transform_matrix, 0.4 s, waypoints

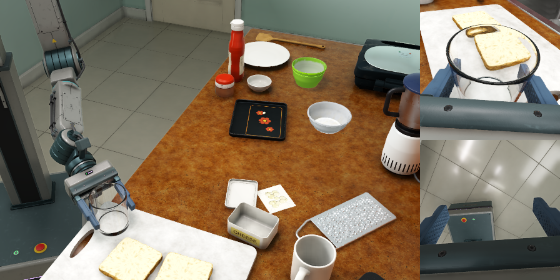R 725 -240 223, 0 0 -100, 0 -100 0, 110. L 707 381 58, 86 41 -31, 43 -91 -1, 78. Camera 1413 436 793, -76 18 -62, 24 97 -1
right matrix: 1.000 0.000 -0.001 0.725 0.000 -1.000 -0.002 -0.240 -0.001 0.002 -1.000 0.223; gripper: 0.110
left matrix: 0.279 0.425 0.861 0.707 0.126 -0.905 0.406 0.381 0.952 -0.005 -0.306 0.058; gripper: 0.078

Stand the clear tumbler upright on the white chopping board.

right matrix: 1.000 0.000 0.000 0.725 0.000 -1.000 -0.002 -0.240 0.000 0.002 -1.000 0.224
left matrix: 0.278 0.425 0.861 0.707 0.125 -0.905 0.407 0.381 0.953 -0.005 -0.304 0.059; gripper: 0.110
